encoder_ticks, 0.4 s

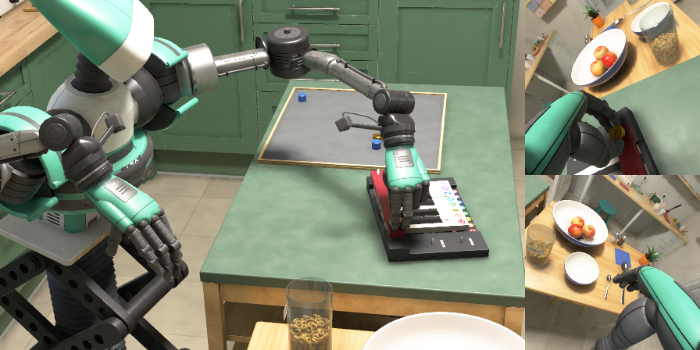R joints 61 112 -22 132 -79 69 -146, 402 -332 218, 1 0 -100, 100 1 1, 96, tips 15 -12 123, 21 106 124, 4 106 125, -13 107 122, -28 104 102. L joints 110 47 -100 80 114 -53 -31, 626 169 66, 1 0 -100, -54 84 0, 17, tips 15 -32 124, 23 -65 125, 6 -63 125, -10 -43 56, -22 -42 51. Torso joints 180. Base. Camera 1086 -1215 915, -42 78 -46, 89 45 -4
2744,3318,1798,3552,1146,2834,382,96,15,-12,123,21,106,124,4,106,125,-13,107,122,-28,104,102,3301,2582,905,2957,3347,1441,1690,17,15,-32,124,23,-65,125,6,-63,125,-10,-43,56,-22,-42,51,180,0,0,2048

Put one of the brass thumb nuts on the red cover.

2742,3317,1803,3551,1147,2837,383,96,15,-12,123,21,106,124,4,106,125,-13,107,122,-28,104,102,3229,2395,998,2601,3511,1095,1116,1,16,-52,117,22,-51,121,6,-55,122,-10,-43,56,-22,-42,51,179,0,0,2048
